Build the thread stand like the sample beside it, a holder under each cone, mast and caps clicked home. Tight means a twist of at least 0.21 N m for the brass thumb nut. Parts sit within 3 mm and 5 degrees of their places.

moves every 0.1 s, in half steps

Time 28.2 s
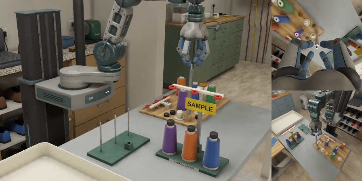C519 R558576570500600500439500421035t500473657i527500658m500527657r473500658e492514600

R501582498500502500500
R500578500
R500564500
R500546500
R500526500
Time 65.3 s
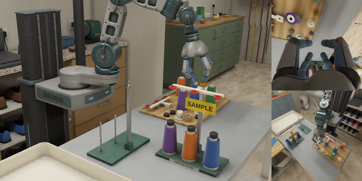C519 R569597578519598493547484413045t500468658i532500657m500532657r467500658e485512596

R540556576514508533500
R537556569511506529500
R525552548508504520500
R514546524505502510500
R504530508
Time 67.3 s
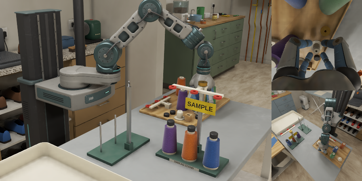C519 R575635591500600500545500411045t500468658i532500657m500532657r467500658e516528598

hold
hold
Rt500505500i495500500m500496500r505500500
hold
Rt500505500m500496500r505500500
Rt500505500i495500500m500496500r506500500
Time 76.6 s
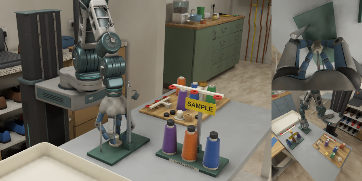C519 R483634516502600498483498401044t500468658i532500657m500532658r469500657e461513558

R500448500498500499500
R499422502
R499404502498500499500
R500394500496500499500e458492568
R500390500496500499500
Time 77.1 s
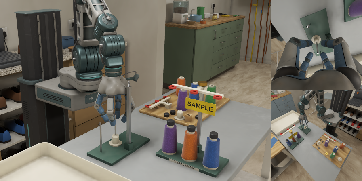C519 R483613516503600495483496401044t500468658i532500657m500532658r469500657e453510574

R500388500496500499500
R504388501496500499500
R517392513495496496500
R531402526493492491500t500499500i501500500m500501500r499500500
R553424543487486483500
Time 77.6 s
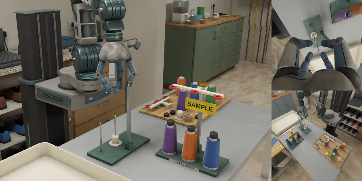C519 R486585519508599490486491401044t500468658i532500657m500532658r468500657e446511588

R569448555484480479500
R579468563483476477500
R582478566481476476500
R584482567481478476500
R586484568480478478500
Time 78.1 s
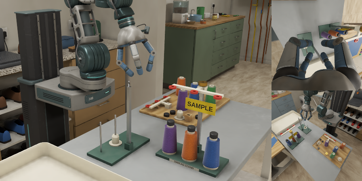C519 R507575535530592477502476403046t500467658i533500657m500533658r468500657e439516603

R589484565482478480500
R590484563483478481500
R591486561487480484500
R592486557488482487500
R595486554491482490500
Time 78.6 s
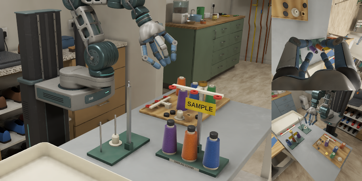C519 R531571551548583472515461409046t500467658i533500657m500533658r468500657e438518607

R598484551493482491500
R599486549496484492500
R600486547500484496500
R601488545501484496500
R601490544503484497500
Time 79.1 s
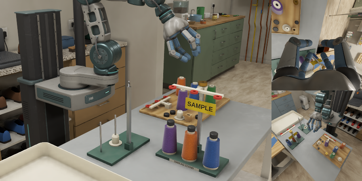C519 R555568563556580477525458413046t500467658i533500657m500533658r468500657e453512603

R597494548503486499500
R595498554503486503500
R589508565502486505500
R583516571504486508500
R574526578502486511500
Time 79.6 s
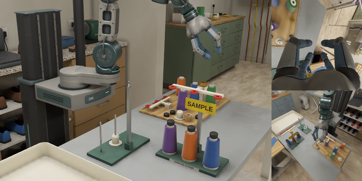C519 R580568579555582486537461416046t500467658i533500657m500533658r468500657e476510601

R563534583503488516500
R550544589503490520500
R539548591502490522500
R528554591502490522500
R520558590502492524500
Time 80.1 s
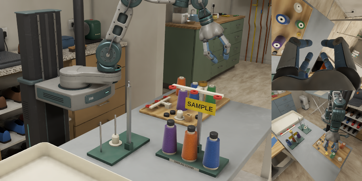C519 R594579602541591494552471420046t500467658i533500657m500533658r468500657e497515608

R516562591503492527500
R513562592503492527500
R514562590503492527500
R514562590503492527500
R513564586504494525500
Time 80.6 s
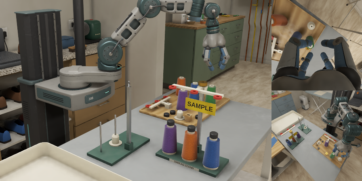C519 R598597629515599498564489424046t500467658i533500657m500533658r468500657e516529620

R511564574502494522500
R506558547503496514500
R504550523502498505500
R500532504
R499516502
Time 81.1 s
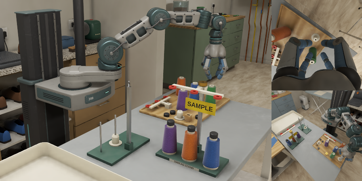C519 R599611640504600500567498426046t500467658i533500657m500533658r468500657e526541626

R500504500
hold
hold
hold
R500520500500500504500
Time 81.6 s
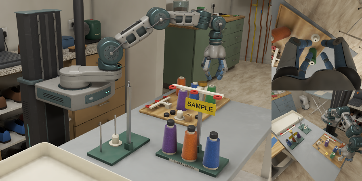C519 R599612640504600500567498426046t500467658i533500657m500533658r468500657e526540626

R499542502
R501562503499500504500
R499568502499500504500
R498566499
R501556498
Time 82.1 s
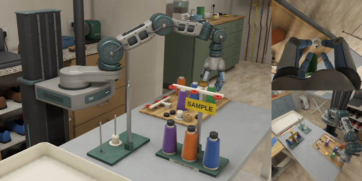C519 R599628640500600500567500426046t500467658i533500657m500533658r468500657e529547627

R498544499
R499534502
R500522500
R500510500
R500502500
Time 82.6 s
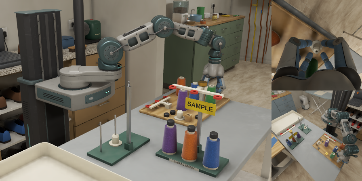C519 R599635641500600500567500425046t500467658i533500657m500533658r468500657e530550627

R500500500
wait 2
Rt500505500i496500500m500495500r505500500
hold
Rt500505500i496500500m500495500
Rt500505500i496500500m500495500r505500500
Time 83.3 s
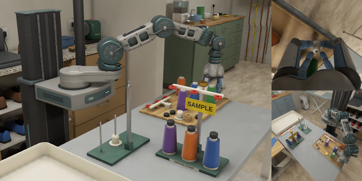C519 R599635640500600500567500426036t500473658i529500657m500528658r472500657e530550627

Rt500505500i496500500m500495500r505500500
Rt500505500i496500500m500495500r505500500
Rt500505500i496500500m500495500r505500500
Rt500505500i496500500m500495500r505500500
Rt500506500i496500500m500495500r505500500
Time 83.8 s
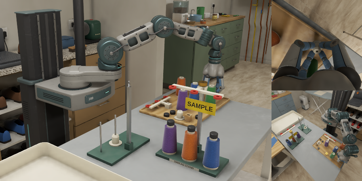C519 R599635640500600500567500426023t500479658i523500657m500522658r479500658e530550627

Rt500500499i496500501m500499500r499500500
Ri496500500r499500499
Rt500508497i493500497m500489495r510500496
Rt500514495i487500493m500481491r519500492
Rt500513495i486500492m500481491r519500492
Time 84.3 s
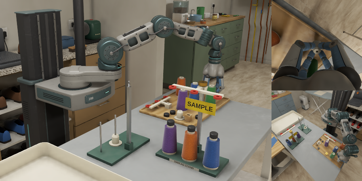C519 R599635640500600500567500426021t500481658i520500657m500521658r480500657e530550627

hold
hold
R500476500
R500450500
R500424496
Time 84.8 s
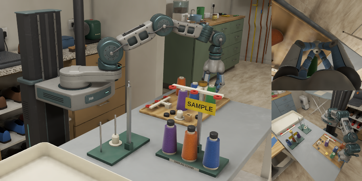C519 R599628640500600500567500426020t500481658i520500657m500521658r480500658e529548627

R500410487500500496500
R504404467500500489500t500513494i486500493m499481490r518500491
R505410446499502480500i485500492m499480490r519500490
R509426424499504474500m499480490
R510440410498504470500m499480490
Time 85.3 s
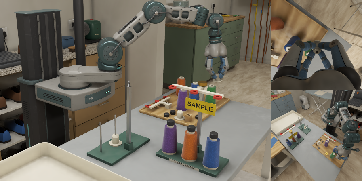C519 R601606627517599499565488425020t500481658i520500657m500521658r480500658e520533621

R512448402497502467500
R510450403498502465500
R507452405500504466500
R502454403499504468500
R494456400496504471500
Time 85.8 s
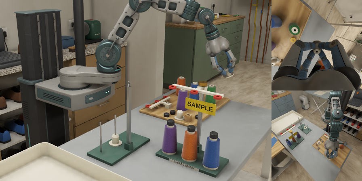C519 R603594604543590497557471423020t500481658i520500657m500521658r480500658e505520606

R486458399494504475500
R477462400495504479500m499480490
R467468403494506483500m499480490
R456472405492506486500m499480490
R446476410491506490500m498480490
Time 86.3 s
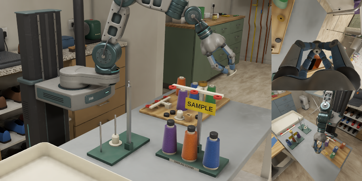C519 R596584576560579489546455423020t500481658i520500657m500521658r480500658e490513596

R439480411491506497500m498480490
R435484416489508500500m498480490
R429488421489508502500m498480490
R426490424490508505500t500514493i484500491m498479489r521500489
R421492424491508507500m498479489
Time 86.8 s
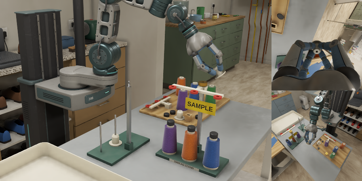C519 R577580554558578478541448425020t500481658i520500656m500521658r480500658e475510593

R420494428493508508500i483500491m498478488r522500488
R415496435497508509500t500515492i482500490m498477487r523500487
R409496439498508512500t500516492i481500490m498476487r524500487
R407500447501508515500m498476487
R404502454506506517500m498476487
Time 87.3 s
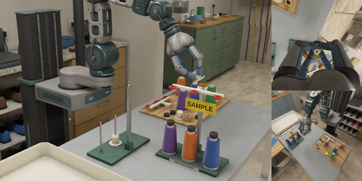C519 R556579538550582472541450424020t500482657i520500656m500520658r480500658e462510592

R401504462510506521500m498476487
R397508467511506523500m498476487
R398510477514506524500m498476487
R395512483518508526500m498476487
R395514485519508528500m498476487
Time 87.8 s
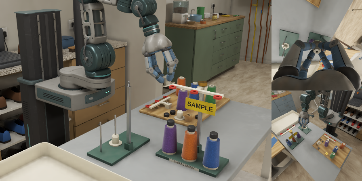C519 R525582530529594481544469416020t500482657i520500656m500520658r480500658e454511591

R395516489521506529500m498476487
R396516492521506529500m498476487
R396518492521508529500m497476487
R405528493518506528500m497476487
R422538493515506523500m497476487
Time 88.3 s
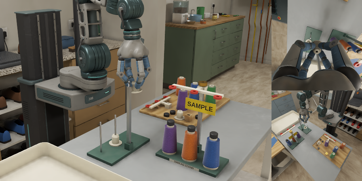C519 R500587528507600496544493411020t500482657i520500656m500520658r480500658e452510587

R453546495510504514500m497476487
R479546499504502508500m497476487
R496534500500500504500m497476487
R502518501m497476487
R502506501500500500500m497476487
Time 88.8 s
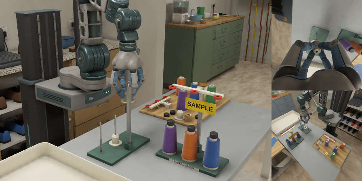C519 R494597528500600500543500410020t500482657i520500656m500520658r480500658e453510584

Rm497476487
Rm497476487
Rm497476487
R500502500m497476487r524500486
R503518510m497476487
R504534518t499515493m497476487
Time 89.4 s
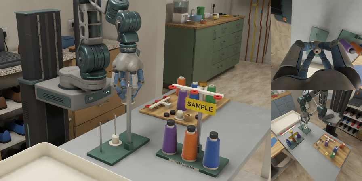C519 R494598529500600500543500410020t500482657i520500656m500520658r480500657e454510584

R506538519t499515493m497476487
R503534514t499515493m497476487
R500526506t499515492m497476487
R499518502t499515492m497476487
R501510498t499515492m497476487
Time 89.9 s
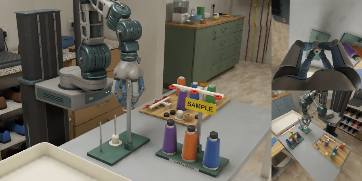C519 R495606532500600500543500410020t500481657i520500656m500520658r480500657e455510584

R500506500t499515493m497476487
Rt499515493m496476487
Rt499515493m496476487
R500500500t499515492m496476487
Rt499515492m496476487
R500504500t499515492m496476487
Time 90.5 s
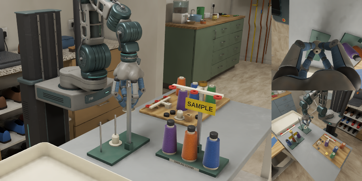C519 R495607532500600500543500410020t500481657i520500656m500520658r480500657e455510583

R500524500t499515493m496476487
R500546500t499515493m496476487
R500568500t499515493m496476487
R500580500t499515493m496476487
R500580500t499515493m496476487
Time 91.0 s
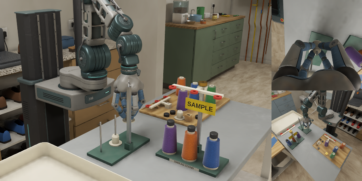C519 R495618532500600500543500410020t500481657i520500656m500520658r480500657e461510576

R500572500t499515493m496476487
R500554500t499515493m496476487
R500538500t499515493m496476487
R500522500t499515493m496476487
R500512500t499515493m496476487
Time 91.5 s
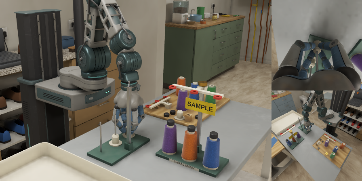C519 R495633532500600500543500410020t500481658i520500656m500520658r480500657e467512567

Rt499515493m496476487
Rt499515493m496476487
Rt499515493m496476487
Rt499515493m496476487
Rt499511495i486500493m497481491r518500490
Rt500504498i495500498m499494497r506500497
Rt500499500i501500500m500501500r499500500
Rt500497500i503500500m500503500r497500500
Rt500495500i505500500m500505500r495500500
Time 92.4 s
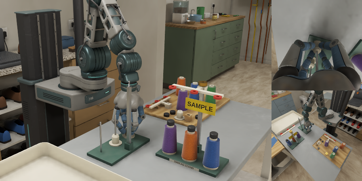C519 R495634532500600500543500410024t500479658i522500657m500523658r478500658e468512567

Rt500487499i513500500m500511499r488500499
Rt500489500i510500501m500509500r490500500
Rt500494500i505500500m500505499r494500500
Rm500501500
hold
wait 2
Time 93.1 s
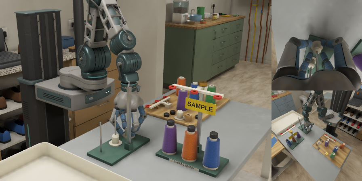C519 R495634531500600500543500410044t500468658i531500657m500532658r468500657e468512567

R499480502
R499456502498500499500
R500430500497500497500
R500416500497500497500
R498406499497500497500
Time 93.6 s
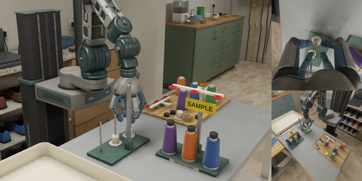C519 R495621531502600498543497410044t500468658i531500657m500532658r468500657e460510577

R499402502496500499500
R500404500496500499500
R500412500
R500430500498500499500
R500450500
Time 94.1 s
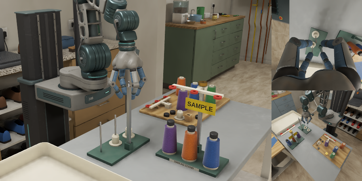C519 R495598532504600494543493410044t500468658i531500657m500532658r468500657e450511590

R500470500
R501486498
hold
hold
R500500500501500498500i501500501
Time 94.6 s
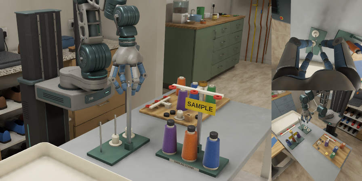C519 R495594532504600494543493410044t500468658i531500657m500532658r468500657e450511591

Rt500491503i514500504m500509503r486500504
Rt500471506i541500505m500529506r454500504
Rt500453503i570500494m500549503r426500492
Rt500452497i575500480m500552497r424500479
Rt500466494i555500476m500537494
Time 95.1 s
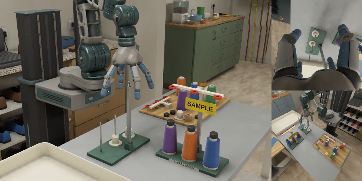C519 R495594531505600495543493410145t500417661i604500652m500581661r393500651e450511591

Ri529500482
Ri513500490r490500491
hold
R503498503t500505500i502500498m500495500
R519496513500496494500t500512500m500489500
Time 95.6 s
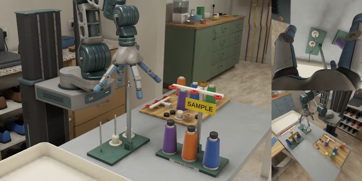C519 R495593532505600495543493410160t500410658i624500638m500590658r377500639e450511591

R539492527499494487500t500511500m500489500
R561488544499492478500t500511499m500490499
R576484554500488472500t500511499m500490499
R585484559500486470500t500511500m500489500
R589484560498486470500t500512500m500488500
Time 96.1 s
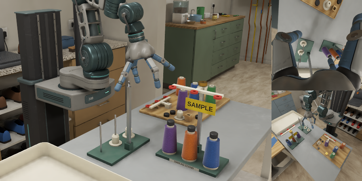C519 R514590545526596495549482414125t500429657i624500638m500573658r376500638e447512597

R591482561497488467500t500513500m500488500
R590482563497488467500t500512500m500489500
R587482564499486468500t500512500m500488500
R586484568498486470500t500512500m500488500
R582488573500486472500t500512500m500488500
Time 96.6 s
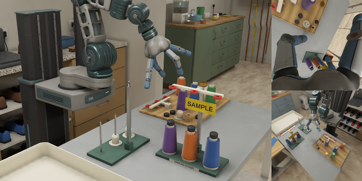C519 R538585562552586497551467421088t500449657i624500638m500556658r376500638e446514601

R577490580504486478500t500512500m500488500
R568494587508484484500t500505500m500488500
R560496592510484489500t500505500m500494500
R549500599515482495500t500503500m500494500
R541504602517482500500m500496499
